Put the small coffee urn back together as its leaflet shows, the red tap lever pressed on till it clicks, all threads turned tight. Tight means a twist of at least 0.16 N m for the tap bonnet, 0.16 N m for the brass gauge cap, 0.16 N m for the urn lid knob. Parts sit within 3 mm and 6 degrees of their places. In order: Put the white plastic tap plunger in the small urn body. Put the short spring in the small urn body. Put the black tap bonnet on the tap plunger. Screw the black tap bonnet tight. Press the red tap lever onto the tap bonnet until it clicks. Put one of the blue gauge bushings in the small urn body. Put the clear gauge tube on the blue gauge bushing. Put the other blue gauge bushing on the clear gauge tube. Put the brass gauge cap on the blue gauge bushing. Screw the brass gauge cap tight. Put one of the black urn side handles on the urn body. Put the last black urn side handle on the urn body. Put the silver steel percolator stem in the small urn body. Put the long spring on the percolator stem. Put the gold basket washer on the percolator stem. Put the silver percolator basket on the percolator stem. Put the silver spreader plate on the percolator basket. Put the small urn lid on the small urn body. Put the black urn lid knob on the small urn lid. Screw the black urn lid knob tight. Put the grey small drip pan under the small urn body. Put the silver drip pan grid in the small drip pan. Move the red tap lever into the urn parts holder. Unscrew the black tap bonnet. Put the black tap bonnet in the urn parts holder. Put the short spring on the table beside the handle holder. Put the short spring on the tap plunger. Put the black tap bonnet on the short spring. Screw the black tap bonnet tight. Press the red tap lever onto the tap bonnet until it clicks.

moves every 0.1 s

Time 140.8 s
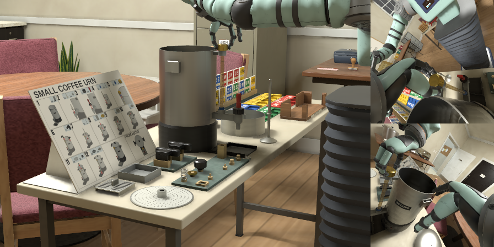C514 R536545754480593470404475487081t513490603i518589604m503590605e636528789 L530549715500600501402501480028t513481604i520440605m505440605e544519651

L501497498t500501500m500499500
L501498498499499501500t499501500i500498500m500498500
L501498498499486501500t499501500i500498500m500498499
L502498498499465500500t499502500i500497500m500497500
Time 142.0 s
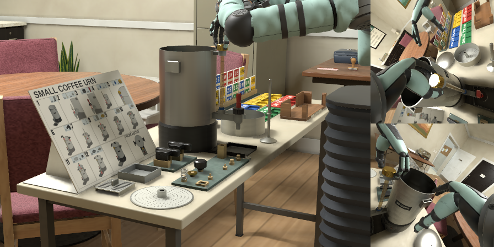C514 R536545754480593470404475487081t513490603i518589604m503590605e636528789 L530549714500600499541499409038t512486604i520436605m505435605e537528622

L501498500501447500500
L501498500501446500500
L502498500500446500500t500495500i500505500m501505500
L502498499500446500500
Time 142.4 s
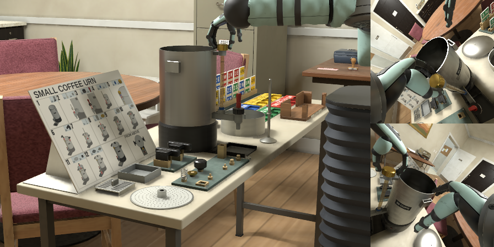C514 R536545754480593470404475487081t513490603i518589604m503590605e636528789 L530549714501600500595499469034t512484604i520438605m505437605e537517632

L501498499500458501500i500505500m500505500
L501498499499479501500t500501500m500505500
L501499499499506500500i499500500m500505500
L501500498499534499500t501497500i499502500m500501500
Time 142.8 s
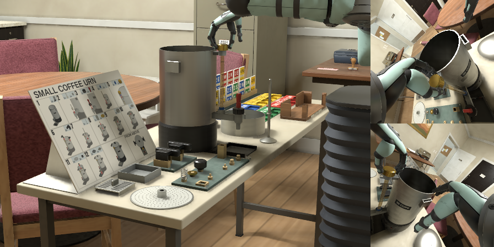C514 R536545754480593470404475487081t513490603i518589604m503590605e636528789 L530549715500600499598500482031t512484604i520440606m505441606e538510638

L501500498500549499500t501490498i499505499m500504498e495543468
L501499498501554500500t502484497i499509498m500507497
L501499498501555500500t501484496i499509498m500508497
L501499499500555500500i499510497m500508497
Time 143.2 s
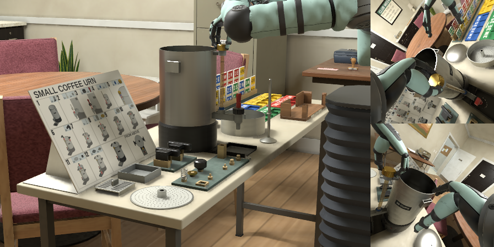C514 R536545754480593470404475487081t513490603i518589604m503590605e636528789 L530549714500600499555499416027t513481604i520440606m505441605e537525625

L501499499500555500500
L501498499501556500500e504518504
L501498498501555499500i499510498
L501498498501555499500
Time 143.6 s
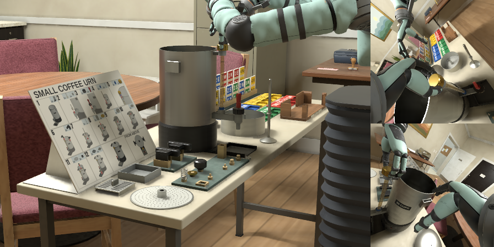C514 R536545754480593470404475487081t513490603i518589604m503590605e636528789 L530549714500600499474499403027t513480604i521440605m505441605e538531626

L501498498501555500500
L502498498500554500500
L502498498500554500500
L501498498500554500500
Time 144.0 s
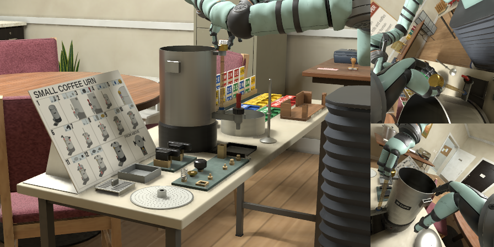C514 R536545754480593470404475487081t513490603i518589604m503590605e636528789 L530549715500600500410500455027t512480604i521441605m505441605e540525642

L501497498500541500500t501493499i499505499m500505499
L501497498500519501500t501500500i500499500m500500501
Lt500501500m500499500
L501497497500499501500t499501500i500498500m500498500
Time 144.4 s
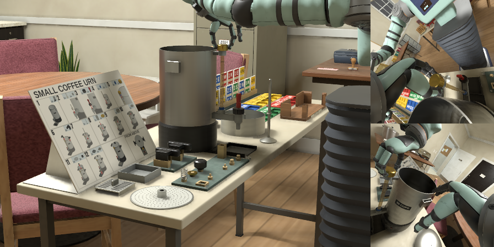C514 R536545754480593470404475487081t513490603i518589604m503590605e636528789 L530549715500600501402500481031t512482604i521439606m505439606e544518652

L501498497499486500500t499501500i500498500m500498499
L501499498499465500500t500502500i500497500m500497500
L501499498500451500500t500503500i500497500m500497500e488529457
L500498497501446500500
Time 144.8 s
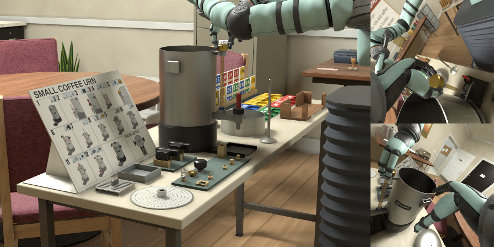C514 R536545754480593470404475487081t513490603i518589604m503590605e636528789 L530549714499600499427499432036t512485604i521436606m505436606e540525641

L500498498501445500500i500498500
L501498499501446500500
L502499499502446500500t501501500i499500500e497503471
L502499499502446500500
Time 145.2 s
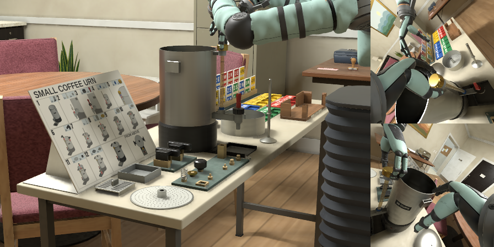C514 R536545754480593470404475487081t513490603i518589604m503590605e636528789 L530549714500600499501499400038t512486604i521435606m505436606e538529624

L501498500501446500500e498491493
L501498500501447500500
L502498500501447500500
L501498500500446500500
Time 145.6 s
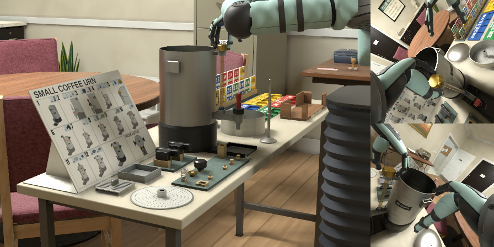C514 R536545754480593470404475487081t513490603i518589604m503590605e636528789 L530549714501600500574499433038t513486604i520435606m505436606e537523625

L501498500500446500500t500495500i500505500m500506500
L502498500500446501500
L501498499499458501500i500506500m500506500
L501498499499479501500t500499500i500506500m500506500
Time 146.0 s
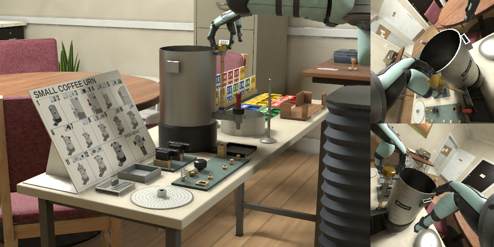C514 R536545754480593470404475487081t513490603i518589604m503590605e636528789 L530549714500600500600500495030t512483604i520440606m505441606e538509638

L501499498t501501500i500506500m500501500
Lt502497500i500502500m500503499
Lt502489498i499504498m500505497
Lt502483497i499507498m500508497
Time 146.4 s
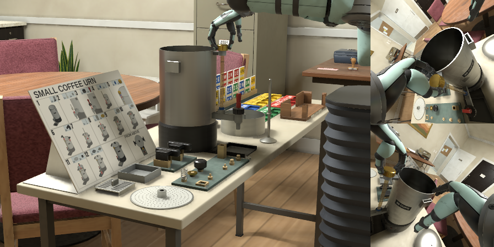C514 R536545754480593470404475487081t513490603i518589604m503590605e636528789 L530549714500600500600500497028t512483604i520442605m505442605e539507640

Lt501487497i499505498m500505498
Lt501489498i499506499
L501498499500503500500m500506498
L501499499500523499500t501489498
L501499499500544499500t501488497i499507498
